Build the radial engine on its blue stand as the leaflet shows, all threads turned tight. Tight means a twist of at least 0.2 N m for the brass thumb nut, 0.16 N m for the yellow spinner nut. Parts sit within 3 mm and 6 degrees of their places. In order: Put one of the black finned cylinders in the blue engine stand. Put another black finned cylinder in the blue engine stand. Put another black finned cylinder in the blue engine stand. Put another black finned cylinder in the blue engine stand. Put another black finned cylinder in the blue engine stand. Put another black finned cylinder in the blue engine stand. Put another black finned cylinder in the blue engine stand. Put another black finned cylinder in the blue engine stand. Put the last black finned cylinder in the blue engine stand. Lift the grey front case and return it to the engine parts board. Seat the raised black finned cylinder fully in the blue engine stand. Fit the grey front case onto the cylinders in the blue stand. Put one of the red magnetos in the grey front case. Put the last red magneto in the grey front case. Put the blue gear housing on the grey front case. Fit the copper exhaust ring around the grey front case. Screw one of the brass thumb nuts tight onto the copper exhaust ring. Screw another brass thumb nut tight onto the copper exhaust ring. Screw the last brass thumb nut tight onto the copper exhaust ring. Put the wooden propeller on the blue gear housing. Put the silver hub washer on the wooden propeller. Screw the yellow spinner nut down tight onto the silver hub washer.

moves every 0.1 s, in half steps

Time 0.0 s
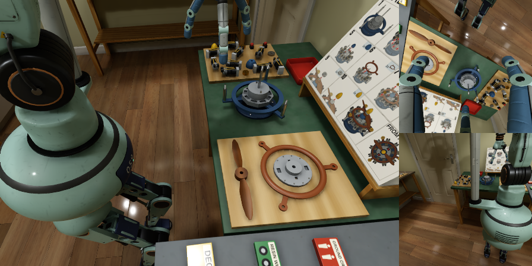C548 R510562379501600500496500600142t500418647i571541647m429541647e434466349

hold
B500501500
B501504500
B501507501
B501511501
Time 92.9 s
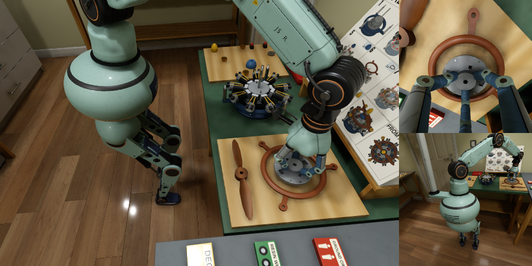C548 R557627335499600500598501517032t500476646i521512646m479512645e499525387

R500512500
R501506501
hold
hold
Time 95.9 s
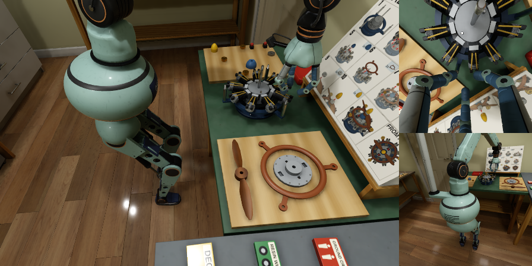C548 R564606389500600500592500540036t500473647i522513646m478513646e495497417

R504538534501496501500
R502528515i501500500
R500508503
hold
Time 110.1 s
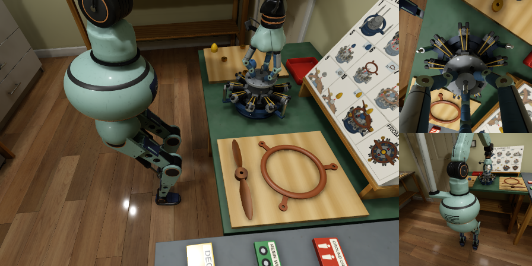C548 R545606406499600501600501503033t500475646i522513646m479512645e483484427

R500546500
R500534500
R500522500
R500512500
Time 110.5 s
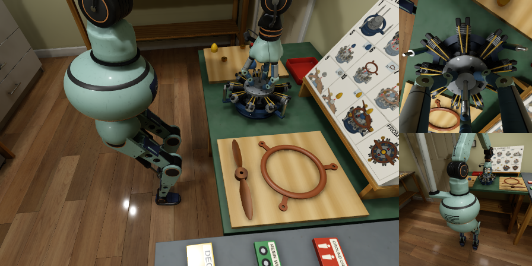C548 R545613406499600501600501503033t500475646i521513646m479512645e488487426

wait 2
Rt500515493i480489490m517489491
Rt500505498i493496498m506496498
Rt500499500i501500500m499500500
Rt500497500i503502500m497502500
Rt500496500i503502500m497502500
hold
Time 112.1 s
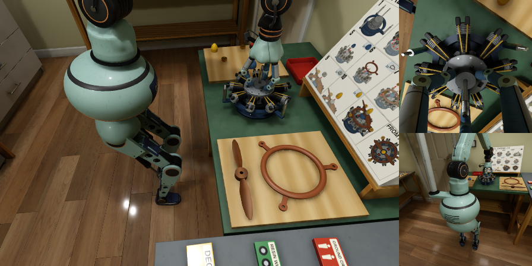C548 R545613405500600501600500503043t500470646i525515646m475515646e488488425

Rt500498500i502501500m498501500
R500498500t500498501m498501501
R500488503m498501501
R503472511500504500500
R509448535499510501500i501500500
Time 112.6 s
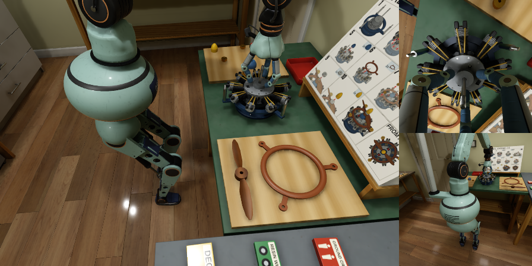C548 R546609407499600501600501500047t500469647i527516646m473516647e486486426

R517428559499516501500t500505500i497498500m504497500
R523424584500524500500
R527432601500530500500m504497500
R530452609500532500500t500502499m503499499
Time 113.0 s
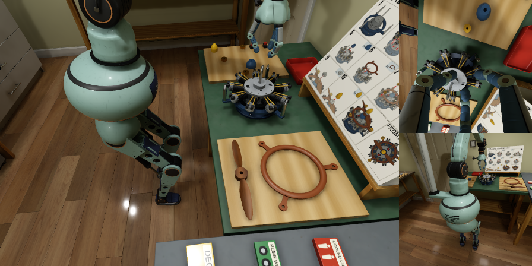C548 R550594424500600500599500484039t500473647i524514646m476513647e480481435

R529478608500532500500t500509497i490494497m511494496
R529492608501532501500t500503499i497498499m504498499
R532498608501532501500t500508497i490494496m511494496
R530500609500532500500t500495502i504502502m495503502
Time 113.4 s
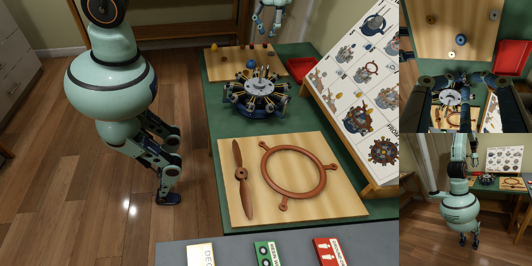C548 R557591447499600500592501461025t500479645i519511644m483510644e483483443

R532502610501532499500i504502502
R530510609501532499500
R530522609501532499500
R530542606501532499500
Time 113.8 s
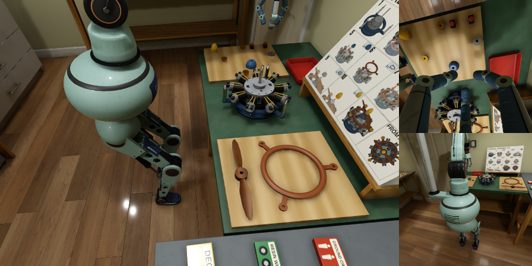C548 R564593472499600500580500440035t500474647i522513646m478513646e490489453

R532562608501532499500
R530576609501532499500
R530582606501530499500
R525580585501526499500
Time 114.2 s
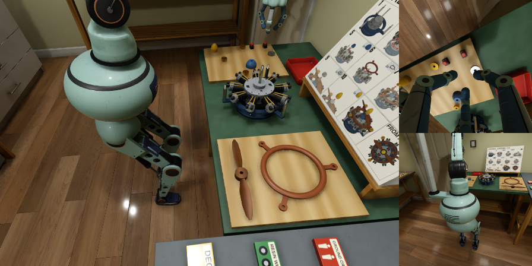C548 R571611498499600500561500421035t500474647i522513646m478513646e500504465

R518574560501518499500
R510556531501510499500
R505536510
R500516500
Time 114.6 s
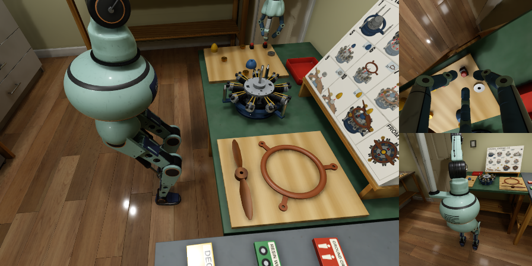C548 R573621504499600500556500417035t500474647i522513646m478513646e505515471

hold
hold
R500508500
R500518500499502499500
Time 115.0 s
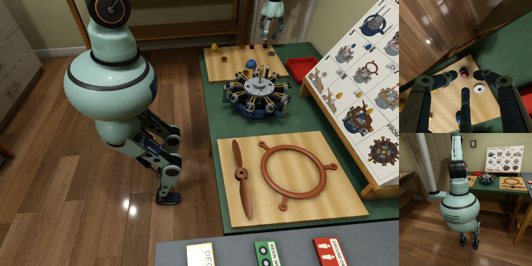C548 R573622504500600500556500417035t500474647i522513646m478513646e505515471

R500532500
R500540500t500505500i496498500m504498500
R501536501
R500524500t500505500i496498500m504498500
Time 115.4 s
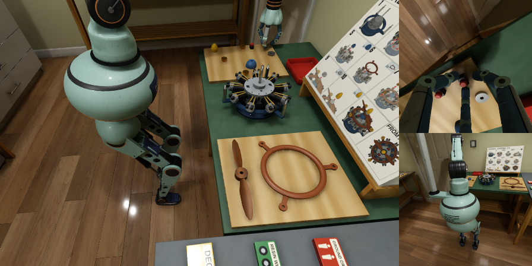C548 R573630504500600500555500417028t500478647i519511646m481511646e507519472

R500512500t500505500i496498500m504498500
Rt500505500i496498500m504498500
Rt500501500i499499500m501499500
Rt500508496i491494495m510493495
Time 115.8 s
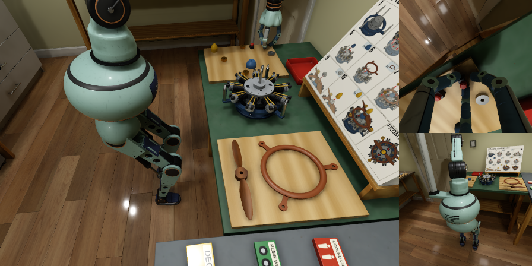C548 R573631504500600500555500417023t500480647i516509646m482511647e507520472

Rt500516492i482489489m520487488
Rt500521488i477487484m525484482
R500498500i484491489m523484483
R501488499t500517491i489494493m520485486
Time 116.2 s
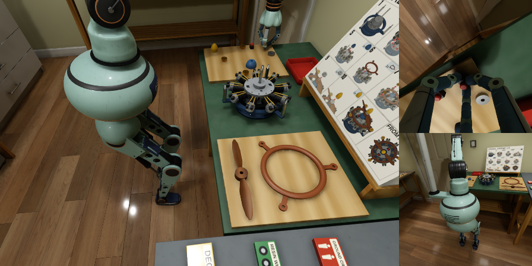C548 R573631504500600500555500417013t500483646i508504641m485511645e507520472

R500474494t500514493i493496496m516486489
R496452475t500516492i490495494m518485487
R492432452t500513493i493497496m514486490
R487422426t500513494
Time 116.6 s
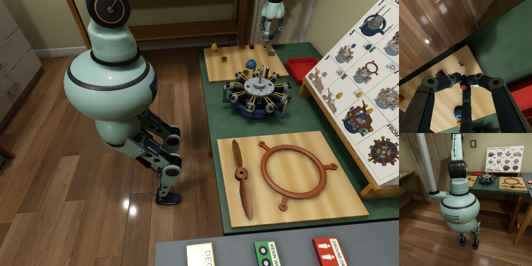C548 R572619496501600500555499417014t500483646i508504642m485511645e504512468

R482420407500500500500t500514493i492496495m515485489
R480428398t500516492i489495494m518483487
R480442395t500518490i487494492m520482485
R481466396t500519490i486493491m521481484
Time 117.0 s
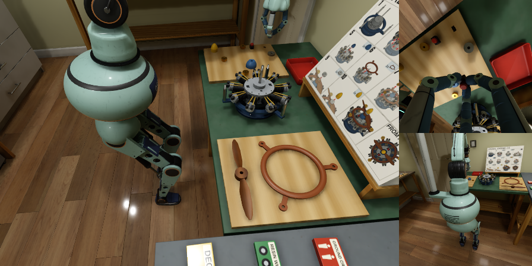C548 R567605474501600500555499417014t500483646i508504642m485511645e496496456

R481486396500498500500
R481496396m521480484
R481498393t500513493i493498496m514484489
R483500395t500513494i494498497m513484490
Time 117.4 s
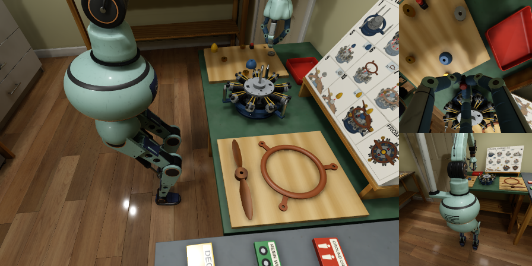C548 R563604451502600501556500417014t500482646i508504642m485510646e492490446

R481500396t500514493i493497496m515483489
R481500396t500513494i494498497m514484490
R481500396499500499500t500515493i493497496m515483489
R481500396
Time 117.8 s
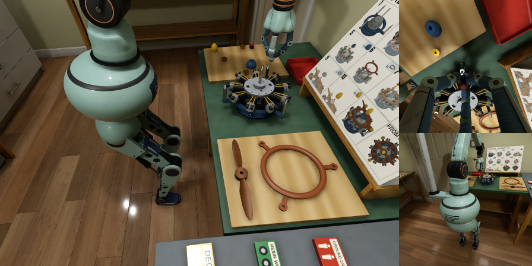C548 R559604431502600501556499417014t500482646i508504642m484510646e489487436

R481502399
R485506407t500514493i494498497m514484490
R487512420
R489526444
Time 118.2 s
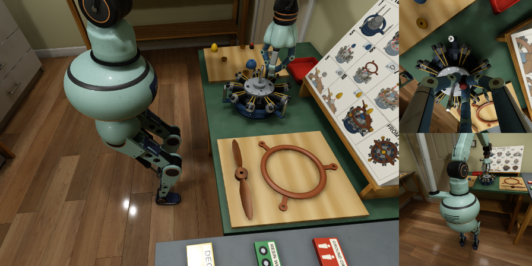C548 R556605411502600500556499417014t500482646i508504642m484510646e488488428

R493536469m514483489
R498524490
hold
R500500500
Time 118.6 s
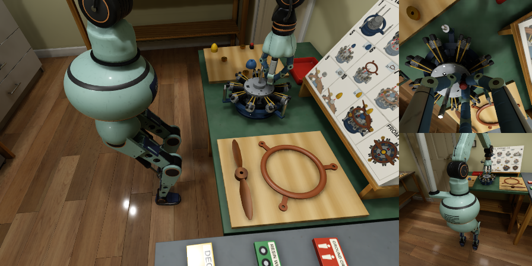C548 R555610406502600500556499417014t500482646i508504642m484510646e490490426

Ri495498498
hold
R501506501499498501500
R501510501499498504500
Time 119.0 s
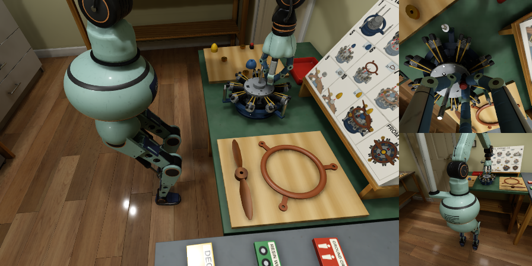C548 R555611406501600499557499418015t500482646i508505642m484510646e491490426

R503510500
R503508500
R503506500
R504506501t499517491i493497496m517482487
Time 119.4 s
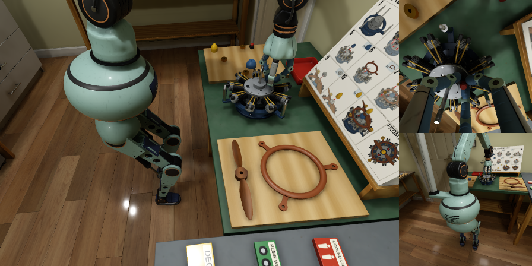C548 R555612406500600499557499418015t500482646i508505642m484509646e492491426

R507506501t499519490i491496494m519480485
R507506501t499521489i488494493m521479483
R503506500i489495494
R500506500i490495494
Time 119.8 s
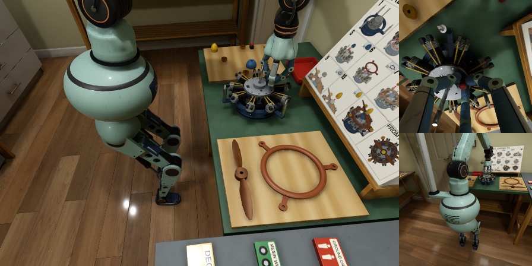C548 R556612407500600499557499418014t500482646i507504642m484509646e493492426

R499508499t499520489
R497504500t499515492i497499498m514483489
Rt499514493i498500499
R500502500t499515493m515483489
Ri497499499
Rt499516492i496498498m516482488
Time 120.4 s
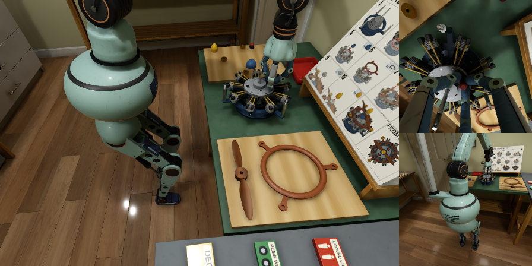C548 R556613407500600499557499418015t500482646i508505642m484509646e493492426

Rt499513494m514486491
Rt500505498i499499499m505495497
R500500500t500499500i501501500m499500500
Rt500497500i503502500m497501500
Rt500495500i504503501m496502500
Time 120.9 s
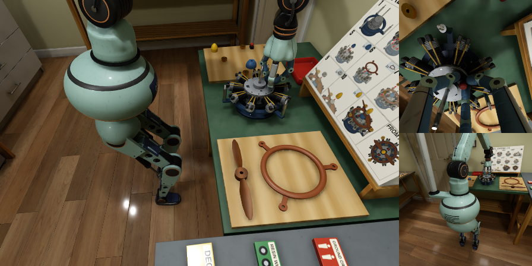C548 R556613407500600499557499418018t500480646i509505642m482511646e493492426

hold
hold
Ri506503502
Rt500499500i508504502
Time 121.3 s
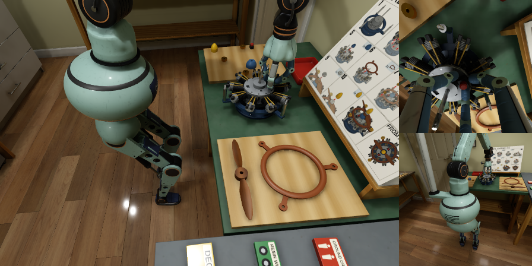C548 R555613407500600499557499418027t500476646i514509644m479512646e493492426

Ri508504503
Rt500499500i506503502
Rm499500501
Ri502501501
hold
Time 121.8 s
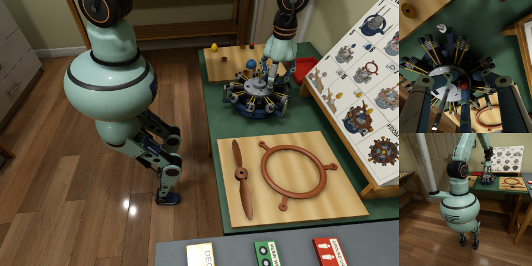C548 R556613407500600499557499418033t500475646i521512646m478512647e493492426

hold
R500480500
R500462503t500499500i501500500m499501500
R499456518
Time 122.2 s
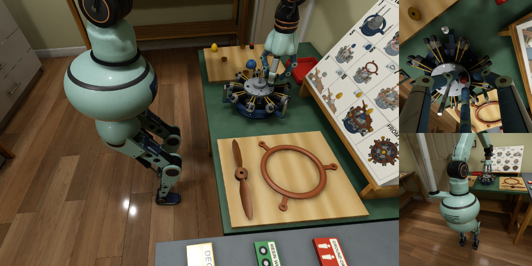C548 R556608407500600499557499418035t500475646i522513646m478513647e491490426

R499464540
R500478568
R503492592
R503500606
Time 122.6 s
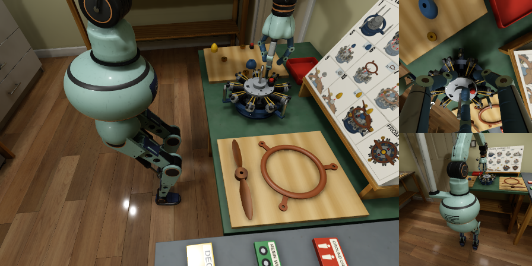C548 R556604420500600499557499418036t500474646i522513646m477513647e488487433

R501500609
R500500606
R502500608
R502500610
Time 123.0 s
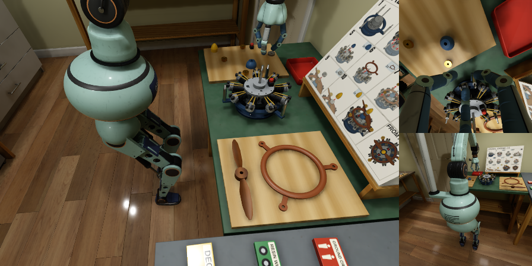C548 R556604448500600499557499418036t500474646i522513646m477513647e488486442

R501500609
R500500606
R502502608501498501500
R503504609
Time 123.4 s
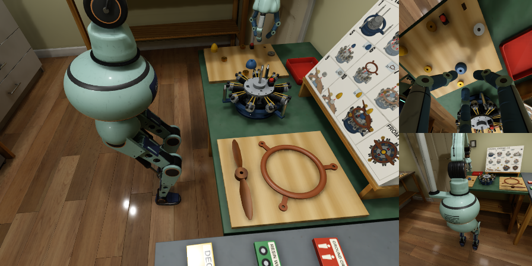C548 R557604469500600499557499418036t500474646i522513646m477513647e489489452

R503510606
R501530609501500499500
R502548605
R501562591
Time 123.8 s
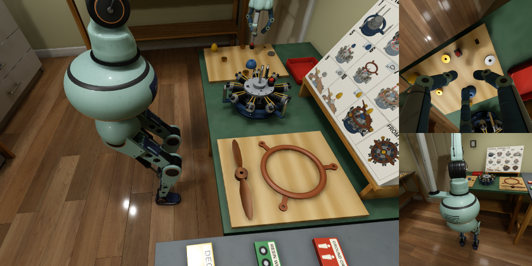C548 R557611495500600499557499418036t500474646i522513646m477513647e493495463

R500566571
R502552542
R501532517
R500514503
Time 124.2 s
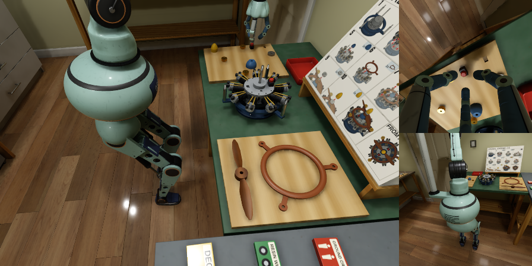C548 R557621503500600499557499418036t500474646i522513646m477513647e497503470

hold
hold
R500508500500502500500
R500518500500504500500
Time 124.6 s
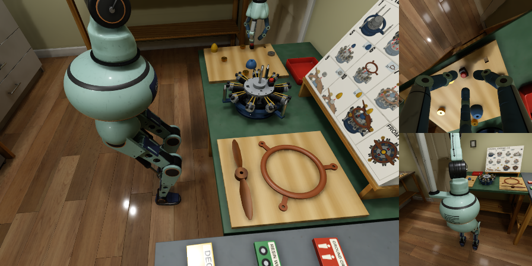C548 R557623503500600500557500418036t500474646i522513646m477513647e498504470

R501532501
R500540500t500504500i496498500m505497500
R500536500
R500524500t500504500i496498500
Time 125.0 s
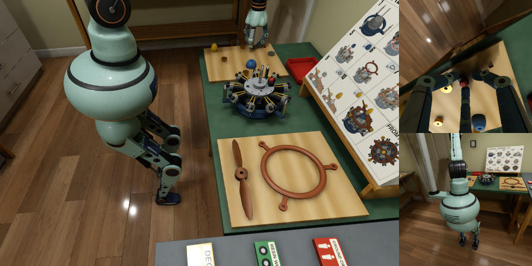C548 R557630503500600500556500417028t500478646i520511647m481511647e500508471

R500510500t500504500i496498500m505497500
Rt500504500i496498500
Rt500499500i499500500m501499499
Rt500507497i491495495m510493494
